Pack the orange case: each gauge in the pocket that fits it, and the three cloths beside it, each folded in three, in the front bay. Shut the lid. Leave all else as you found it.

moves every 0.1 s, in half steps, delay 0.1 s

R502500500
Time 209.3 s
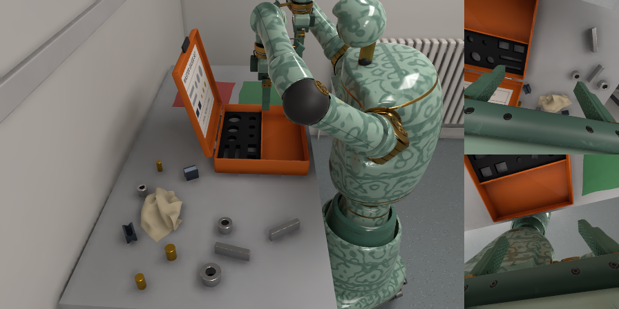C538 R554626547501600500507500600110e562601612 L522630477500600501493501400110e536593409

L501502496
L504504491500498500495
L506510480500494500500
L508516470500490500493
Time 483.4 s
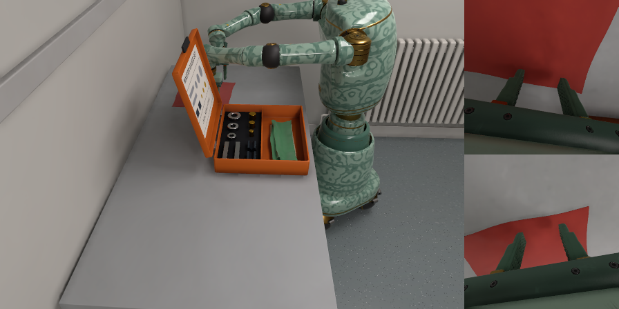C538 R480709661500600500599500485053e539642703 L472708608500600500599500485054e535641576

R500512500 L500512498
R500508500 L500508500
hold
R502500500
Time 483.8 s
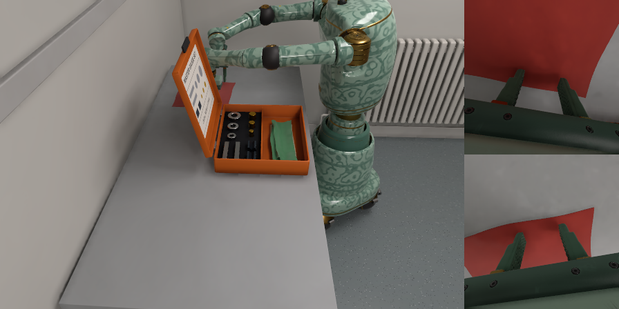C538 R480712662500600500599500485053e539644702 L471711608500600500599500485054e536643577

hold
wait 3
R500498502
hold
hold
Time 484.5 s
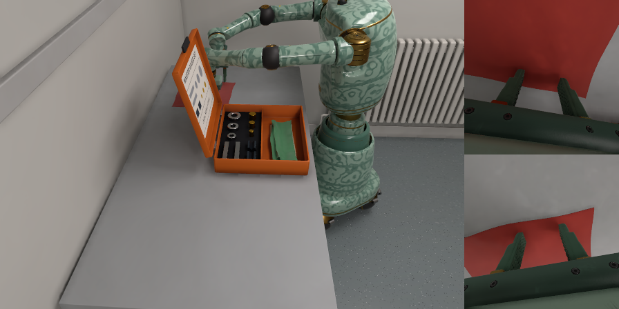C538 R480712662500600500599500485053e539644702 L471711608500600500599500485054e536643577

hold
L502500500
R502502500 L502502500
R502504500 L502504500
R502506500 L500506500
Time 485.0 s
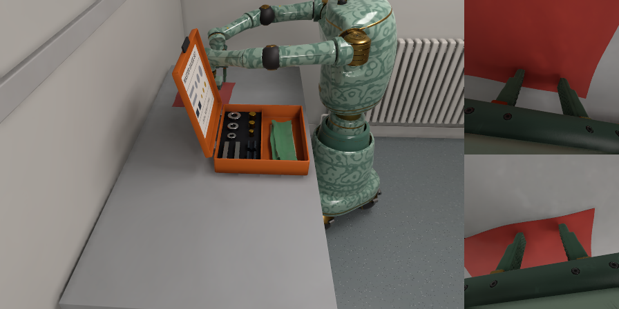C538 R480712662500600500599500485053e539644702 L471711608500600500599500485054e536643577

R500506500 L500506502
R500506500 L502504502
R502506500 L502504500
R502504500 L502504500
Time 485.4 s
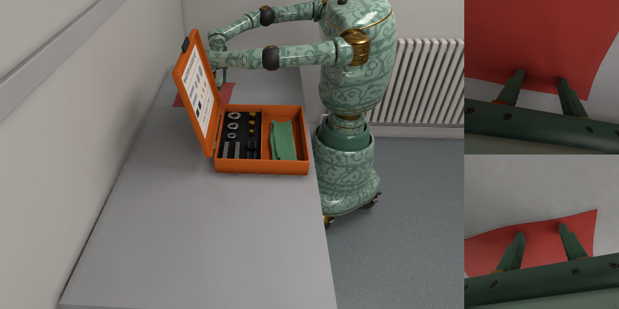C538 R480714662500600500599500485053e539645701 L471712608500600500599500485054e536644577

R502504500 L502504500
R502504500
L500502500
hold
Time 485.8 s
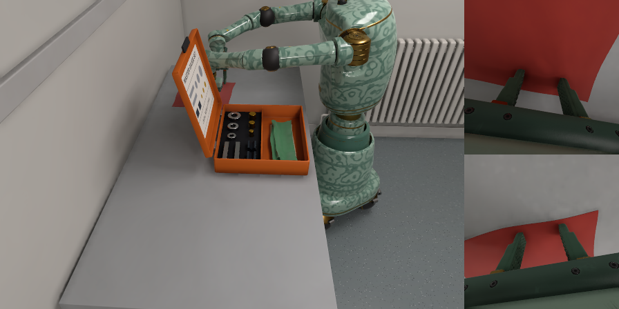C538 R480715662500600500599500485053e539645701 L471713608500600500599500485054e536645577

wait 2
R500500500
L502502500
R500502500 L502502500500500500500
R500504500
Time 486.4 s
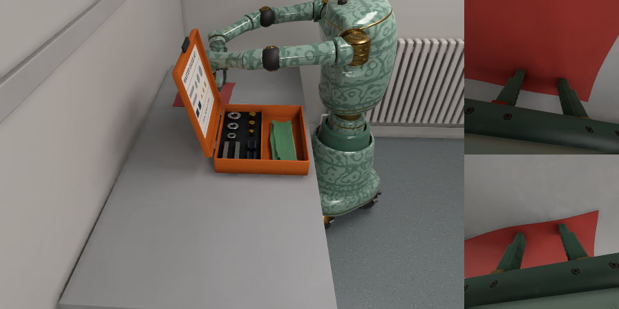C538 R480715662500600500599500485053e539646701 L471713608500600500599500485054e536645578

L500504500
hold
hold
R500504500500500500497 L500504500500500500496
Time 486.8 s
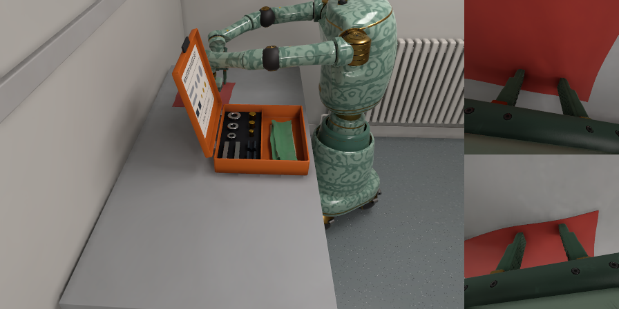C538 R480715662500600500599500485053e539646701 L471713608500600500599500485054e536645578

hold
hold
hold
R500504502500500500496 L502504500500500500497
hold
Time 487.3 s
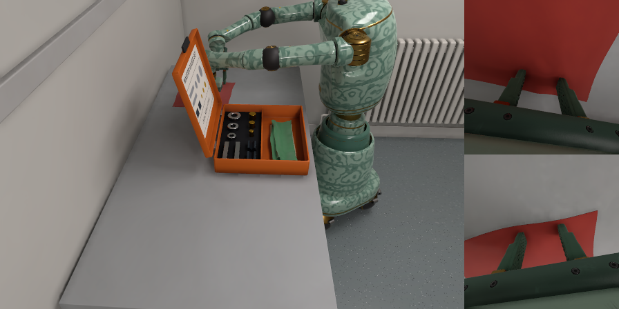C538 R480715662500600500599500485051e539646701 L471713608500600500599500485050e536645578

hold
hold
R500504500500500500497 L500504500500500500497
hold
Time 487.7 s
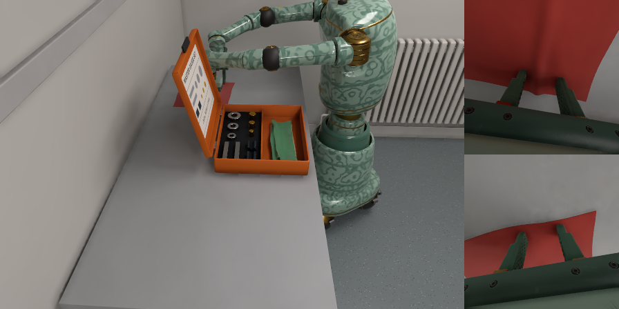C538 R480715662500600500599500485044e539646701 L471713608500600500599500485044e536645578

hold
hold
R500504500500500500497 L500504500500500500497
L500504500500500500497
hold
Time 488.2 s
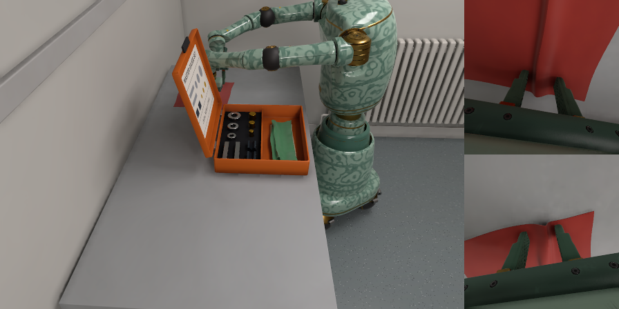C538 R480715662500600500599500485041e539646701 L471713608500600500599500484041e536645578

hold
R502504502500500500496 L500504498500500500496
hold
R500504500
R500504500
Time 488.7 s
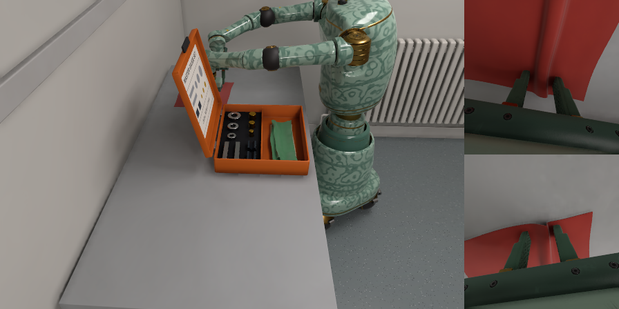C538 R480715662500600500599500485037e539646701 L471713608500600500599500484038e536645578

R500504500500500500497 L500504500500500500497
hold
hold
hold
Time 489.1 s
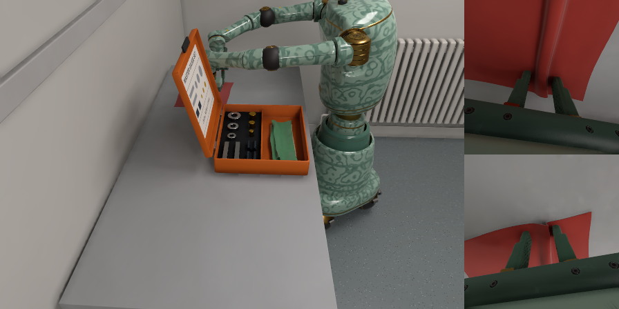C538 R480715662500600500599500485034e539646701 L471713608500600500599500484035e536645579

R500504500500500500497 L502504498500500500497
hold
hold
hold
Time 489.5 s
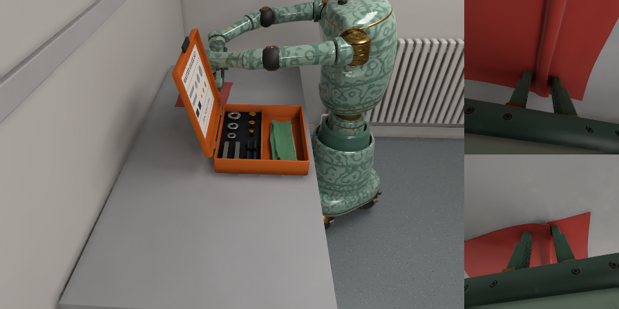C538 R480715662500600500599500484032e539646701 L471713608500600500599500484032e536645578

R500504502500500500497 L500504500500498500496
R500504502500500500497
hold
hold
R500504500500500500496 L500504498500500500497
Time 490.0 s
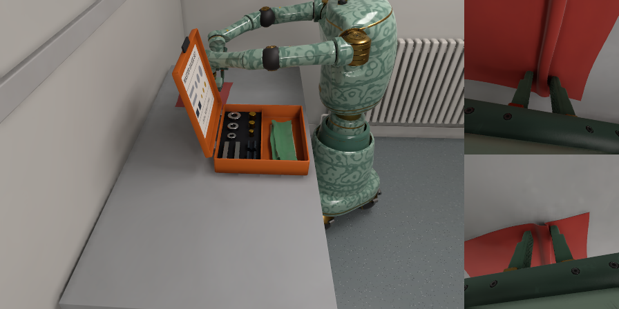C538 R480715662500600500599500485029e539646701 L471713608500600500599500485028e536645578

hold
hold
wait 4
R502504500500500500497 L500504500500500500497
hold
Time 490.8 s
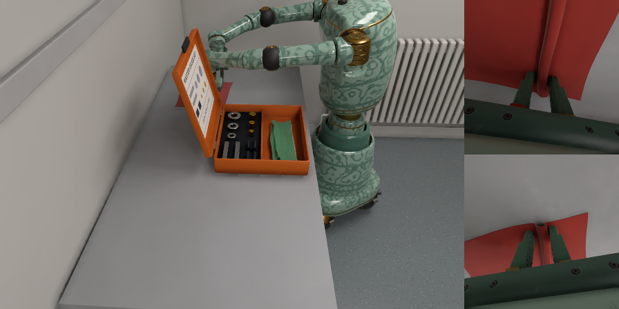C538 R480715662500600500599500485025e539646701 L471713608500600500599500485025e536645578

hold
hold
R500504500500500500496 L502504498500500500496
hold
